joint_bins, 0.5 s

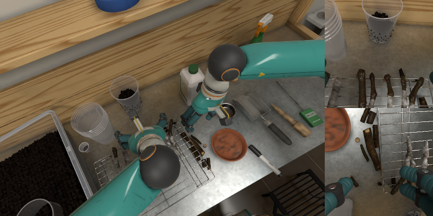R joints 150 50 -91 87 -50 85 155, 474 1 192, -1 18 -98, -4 98 18, 56, tips 0 -40 146, 12 33 147, -12 33 147. L joints 145 79 -82 123 -98 84 -12, 530 165 219, 70 1 -71, 1 -100 0, 124, tips 0 71 146, 12 -70 146, -12 -70 146. Torso joints 381. Camera 296 156 698, 47 -13 -87, -43 -90 -10

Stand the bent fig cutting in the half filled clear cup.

122 123 131 135 126 110 133 89 128 131 128 128 127 128 128 127 128 95 113 106 117 42 93 152 251 128 128 128 128 128 128 128 128 128 128
